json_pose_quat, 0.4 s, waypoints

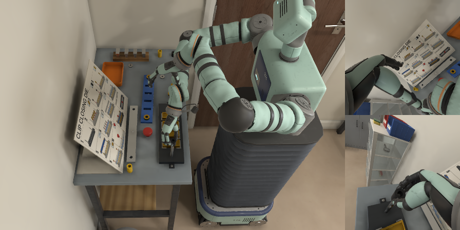R 428 137 136, -23 25 -94, 71 70 1, 17, tips 13 22 105, 20 52 105, 5 53 105. L 465 54 391, 0 0 -100, -100 0 0, 81, tips 13 10 103, 18 -89 104, 3 -90 105. Base. Camera 511 822 1195, -7 -61 -79, -100 4 5
{"right": {"position": [0.428, 0.137, 0.136], "rotation": [0.154, -0.378, -0.910, -0.072], "gripper": 0.017, "thumb": [0.013, 0.022, 0.105], "index": [0.020, 0.052, 0.105], "middle": [0.005, 0.053, 0.105]}, "left": {"position": [0.465, 0.054, 0.391], "rotation": [0.001, 0.707, -0.707, -0.001], "gripper": 0.081, "thumb": [0.013, 0.010, 0.103], "index": [0.018, -0.089, 0.104], "middle": [0.003, -0.090, 0.105]}, "base": [0.000, 0.000, 0.000]}

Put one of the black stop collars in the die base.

{"right": {"position": [0.428, 0.137, 0.092], "gripper": 0.003, "thumb": [0.013, 0.042, 0.098], "index": [0.019, 0.045, 0.103], "middle": [0.005, 0.041, 0.100]}}
